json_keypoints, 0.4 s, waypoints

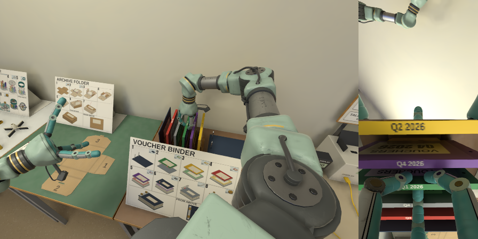R 459 -565 154, 0 0 -100, 3 100 0, 19, tips 0 -19 147, 17 9 147, -13 7 146. L 543 -148 361, -8 -100 0, 50 -4 -87, 142, tips 0 109 127, 95 -55 129, -95 -55 129. Base. Head -49 40. Camera 83 -66 722, 50 -57 -65, -75 -66 0
{"right": {"points": [458.6, -565.5, 274.1, 458.4, -584.8, 154.0, 459.8, -545.5, 154.2], "thumb": [0.0, -19.3, 147.2], "index": [17.1, 9.2, 147.3], "middle": [-12.6, 6.8, 145.6]}, "left": {"points": [553.1, -28.7, 361.3, 583.9, -151.5, 291.0, 503.0, -145.1, 431.3], "thumb": [0.0, 108.6, 127.2], "index": [95.3, -55.2, 128.7], "middle": [-95.4, -55.2, 128.7]}, "base": [0.0, 0.0, 0.000], "head": [-0.853, 0.704]}

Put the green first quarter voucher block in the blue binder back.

{"right": {"points": [458.5, -566.8, 290.3, 458.6, -578.1, 170.3, 459.4, -554.7, 170.4], "thumb": [0.0, -15.8, 145.5], "index": [10.6, 10.2, 145.5], "middle": [-5.6, 3.2, 142.4]}, "left": {"points": [552.0, -27.3, 363.1, 582.8, -150.1, 292.8, 501.9, -143.8, 433.1], "thumb": [0.0, 109.1, 127.5], "index": [94.9, -54.8, 129.0], "middle": [-94.9, -54.8, 129.0]}}
